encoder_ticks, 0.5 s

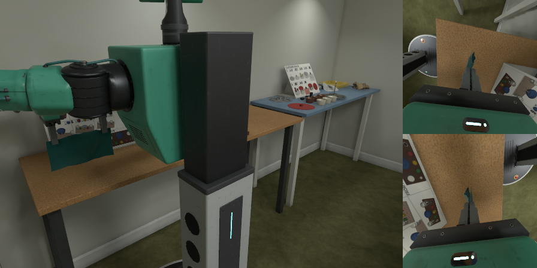R joints 79 5 -83 103 81 -98 7, 445 106 171, 0 0 -100, -100 0 0, 2. L joints 99 65 -105 128 88 -82 -27, 445 290 170, 0 0 -100, 100 1 0, 2. Torso joints 641. Base. Camera -582 435 523, 72 -60 -35, -64 -77 -1
2949,2101,1102,3214,2965,932,2124,2,3172,2790,859,3508,3054,1110,1741,2,641,0,0,2048

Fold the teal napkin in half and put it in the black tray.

3016,2101,1112,3216,3034,930,2133,0,3217,2793,895,3509,3118,1060,1737,0,643,0,0,2048
